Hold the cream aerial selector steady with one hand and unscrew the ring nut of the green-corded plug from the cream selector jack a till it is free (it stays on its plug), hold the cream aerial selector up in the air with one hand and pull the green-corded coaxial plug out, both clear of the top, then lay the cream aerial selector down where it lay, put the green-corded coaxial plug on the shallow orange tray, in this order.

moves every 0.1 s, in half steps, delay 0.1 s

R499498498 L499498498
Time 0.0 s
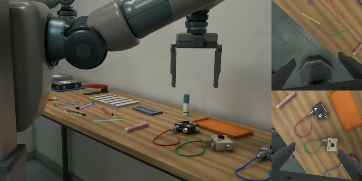C511 R553558555500600500600500500128e570470474 L438550611500600500600500500128e358499586

R501500498500504500500
R503504497498508501500
R510512493494518505500
R517520490491530508496
R527528487488542511500
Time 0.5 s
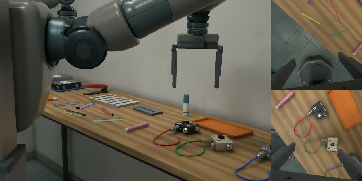C511 R554559554499600499600501495128e570470474 L438550611500600500600500500128e358499586

R533536487485552514500
R536538485483556516500
R537540486483558516496
R536540485483558514500
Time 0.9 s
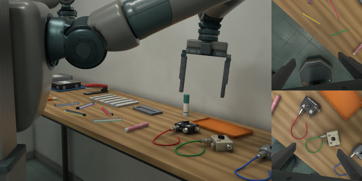C511 R559565553489599492594508467124e571473476 L438550611500600500600500500128e358499586

R536540485483558514500
R536538485483558514500
R537538488483558514496
R536538490483558514500
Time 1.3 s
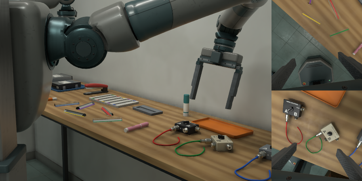C511 R566573551476596488575511435120e573478479 L438550611500600500600500500128e358499586

R536540490483558516500
R536540490483558516500e511538518
R536538490483558516497
R534536491483556514500
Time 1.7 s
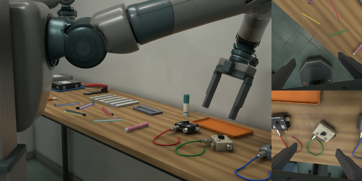C511 R572580549462592489546508412116e575484481 L438550611500600500600500500128e358499586

R531532493486550513500
R525526493489540509500
R518518495492528506500
R509508496495516503500
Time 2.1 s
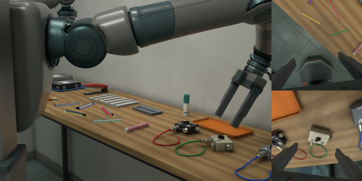C511 R578586548452587494516502401113e577490483 L438550611500600500600500500128e358499586

hold
R499500498
hold
hold
hold
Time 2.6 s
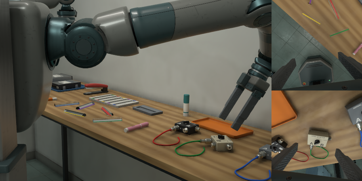C511 R580588548450587495509500400113e577492483 L438550611500600500600500500128e358499586

hold
R497496497
R495494494
hold
R497494497
hold
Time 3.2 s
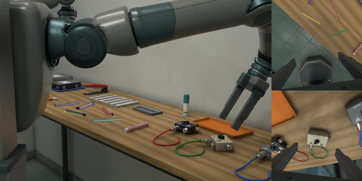C511 R580588548450587495509500400113e577491483 L438550611500600500600500500128e358499586

hold
hold
R492508498500500500495
R487520496500500500487
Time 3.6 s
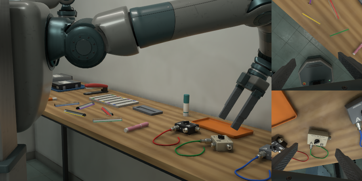C511 R580587548450587495509500400113e577491483 L438550611500600500600500500128e358499586

R478536496
R473548494500502500496
R470552495
R470550495500500500497
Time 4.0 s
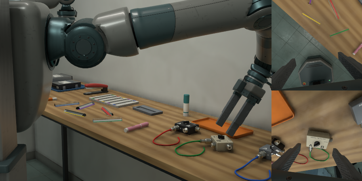C511 R576594547450586495509500400096e578493483 L438550611500600500600500500128e358499586

R470546495
R472542496
R478532496
R484522497
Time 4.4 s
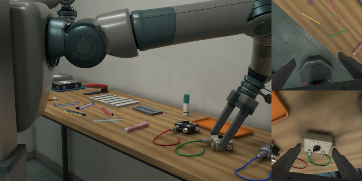C511 R571603547450586495509500400093e578497484 L438550611500600500600500500128e358499586

hold
hold
R497498497
R497498497500500500460
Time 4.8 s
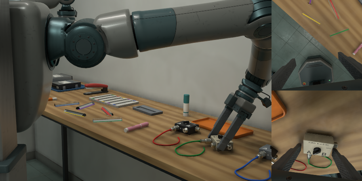C511 R570605547450586495509500400093e579499484 L438550611500600500600500500128e358499586

R499498498500500500460
R499498498500500500460
R499498498501500498490
R499498498501500498490
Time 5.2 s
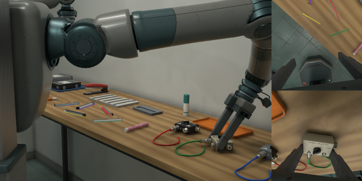C511 R570605547450586495509500400075e579499484 L438550611500600500600500500128e358499586

R499498498500500500490
hold
hold
hold
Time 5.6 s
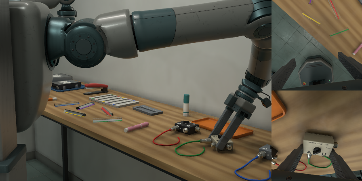C511 R570605547450586495509500400075e579499484 L438550611500600500600500500128e358499586

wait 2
R499488498
R499478498
R499458498
R496440499
R496420499
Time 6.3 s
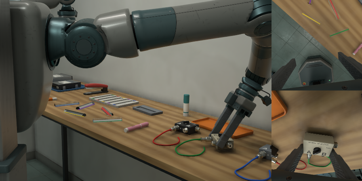C511 R570603547450586495509500400075e578496483 L438550611500600500600500500128e358499586

R494410500502498501500e488446492
R480412503505494506500e488454490
R464418510509488511500e492470491
R436432519516480517500
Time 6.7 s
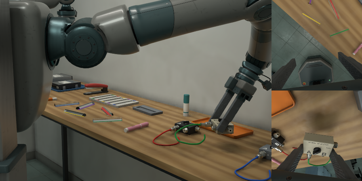C511 R569589547450586496510501401075e576486481 L438550611500600500600500500128e358499586

R415442527520470523500
R397452532525464528500
R385456535528460533500 L499498498501500498487
R381458536530460534500 L507496490499502496500
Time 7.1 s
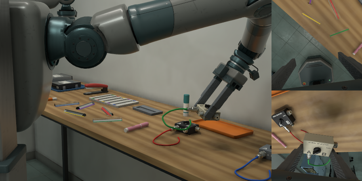C511 R556579552440580496525514404075e576487480 L438550611500600500600500500128e358499586

R381460536530460534500 L517494476496504493465
R382458534530460534500 L540492455492508485500
R382458532530458534500 L561490434486512477464
R382458532530458534500 L581486415482516468500
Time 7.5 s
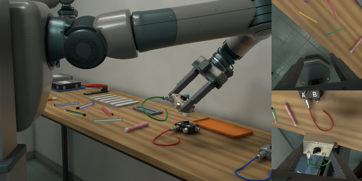C511 R535572558427568492542536417075e579500482 L441550608504600498600496498080e358500586

R384460533530460534500 L593484404482518463490
R384458533530460534500 L600482400480520463500
R387458531530460534500 L603480399478520462496
R396462528528462531500 L603478397478520460500
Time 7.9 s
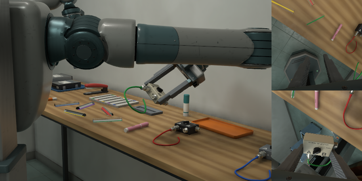C511 R515565564418554483551559438075e579523491 L457547593523596486596476489041e361506587

R409468526523468528500 L600478400478518460500
R430474517517476522500 L590480406480518463500
R451480511513484514500 L579480417482514470497
R474488503 L560484436486512475500
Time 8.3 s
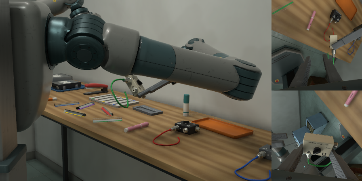C511 R499560569414543472551575458075e574544505 L475544576541586471587453483037e368515586

L540488455490508483500
R496496499 L519494476
L505496489
hold
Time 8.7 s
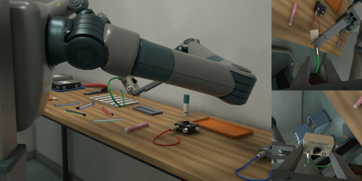C511 R496559569414541471550578462075e572546507 L484542567549579463579442481034e372521585

hold
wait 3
R499498498 L497496497
hold
hold
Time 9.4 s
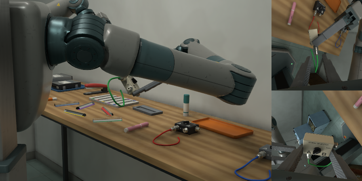C511 R496559569414541471550578462075e572547507 L484542567549579462579442482034e372521585

L497498497
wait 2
R499496498 L501504496
L506510493500500500497
L513522491
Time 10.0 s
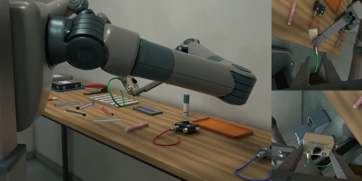C511 R496559569414541471550578462075e572547507 L484542567549579462579442482033e372521585

L520532489501500498500
L522540488
L525540486
L522536488
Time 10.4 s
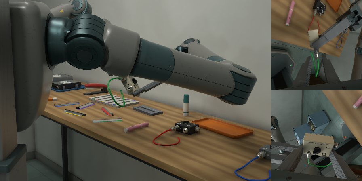C511 R496559569414541471550578462075e572546507 L488548565549578462579441482031e375524585

L518530487500502500497
L514522489
L509514490
hold
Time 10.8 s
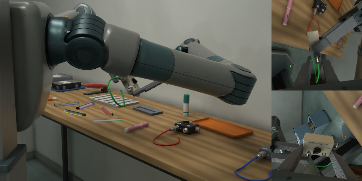C511 R496559569414541471550578462075e572546507 L492554564549578462579441481028e378528584

hold
hold
L497498497501498498481
hold
L496498499502500501500
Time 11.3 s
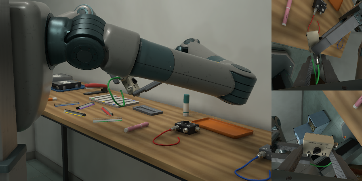C511 R496559569414541471550578462075e572546507 L492554563550578462579441481018e378529584

R499496498499500502500 L496498499
hold
L497498497500500500500
hold
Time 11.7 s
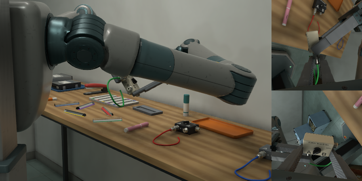C511 R496559569414541471550578462075e572547507 L492554563549578462579441481017e378528584

hold
L499496498494496486500
L501496498489494472500
L501494498485492460500
L499494498483490458500
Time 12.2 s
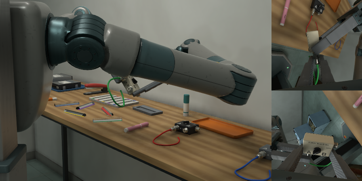C511 R496559569414541471550578462075e572547507 L492554563555574461575436484017e375533584

L501494496481490457500
L501494496481492459500
L501494496483492460500
L501494498484492462500
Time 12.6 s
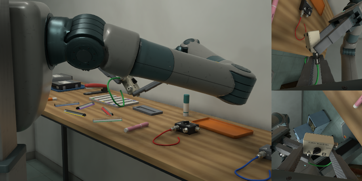C511 R496559569414541471550578462075e572547507 L493554563574553458556418495017e365551581

L499496498489494472500
L499496498494498486510
L499498498499500496509
L499500498500500500500
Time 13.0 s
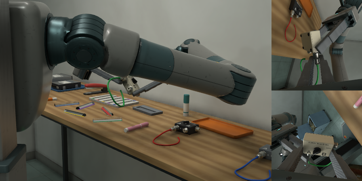C511 R496559569414541471550578462075e572547507 L493553563584535458540409504027e360564575

hold
L497496497
L501490498
L507484498
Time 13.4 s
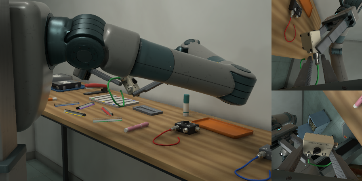C511 R496559569414541471550578462075e572547507 L493553563584535458540409504026e360564575

L519490491
L530502484
L538510476
L543512473
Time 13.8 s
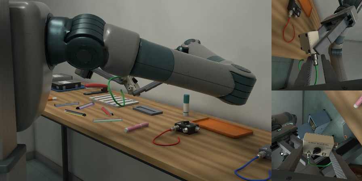C511 R496559569413540470549578462075e572547507 L496553562583536458541409504027e363563576

L543512473
L543512475
L543512473
L540514476
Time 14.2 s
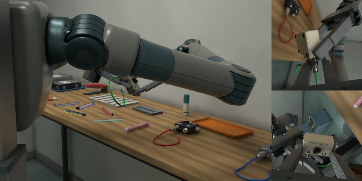C511 R496559569413540470549578462075e572547507 L503556558583535458541409504028e369565574

L522522481
L499530489
L475520501
L461502512
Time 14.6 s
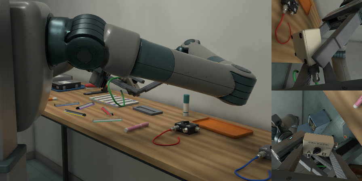C511 R496559569414541470550578462075e572547507 L508560555584535458540409504026e373567572

L455488518
L452484521
L452482521
L452482521
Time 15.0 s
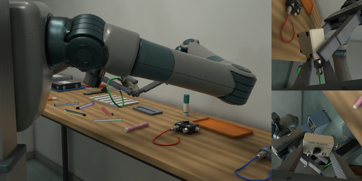C511 R496560569414542471550578462075e572547507 L502559558584535458540409503027e367567573

L452482521
L455480520
L473472513
L494466507
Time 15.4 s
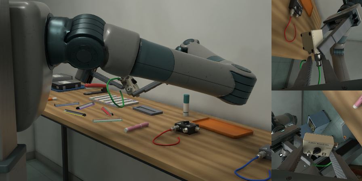C511 R496559569414541471550578462075e572547507 L494556562584535458540408504027e361566575

L518476495
L534494485
L540508476
L543510475
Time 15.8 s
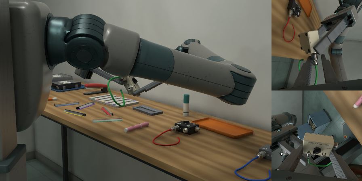C511 R496559569413540470549578462075e572547507 L496553562583536458541409504027e363563576

L543512473
L543514475
L543514473
L539514474
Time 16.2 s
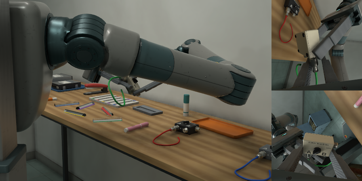C511 R496559569413540470549578462075e572547508 L503556558583536458541409504027e369564574

L522522481
L499530489
L477520502
L461502512
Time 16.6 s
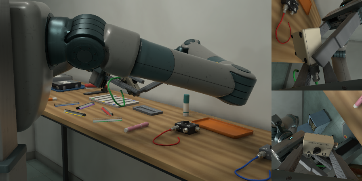C511 R496559569413541470550578462075e572547507 L508560555584535458540409504026e373566573

L455488518
L452484521
L452484521
L452482521
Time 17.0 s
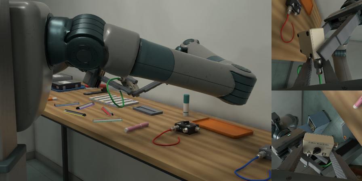C511 R496559569414541471550578462075e572547507 L502559558584535458540409503027e367567574

L452482521
L455482518
L465490513
hold
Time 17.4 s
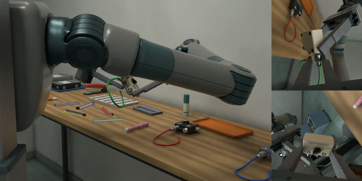C511 R496559569414541471550578462075e572547507 L494556562584535458540408503027e361565575

hold
hold
L502484499
L511472499
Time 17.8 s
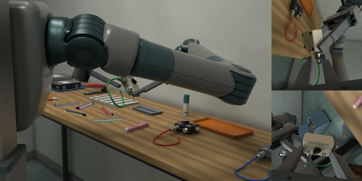C511 R496560569414541471550578462075e572547507 L492555562584535458540408504027e359565575

L525476493
L534494483
L540508476
L543510475
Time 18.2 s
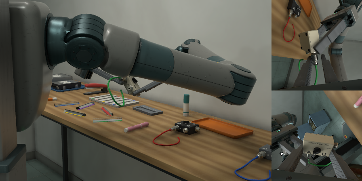C511 R496559569413540470549578462075e572547507 L496553562583536458541409504027e363563576

L543512473
L543512473
L543512473
L538514476
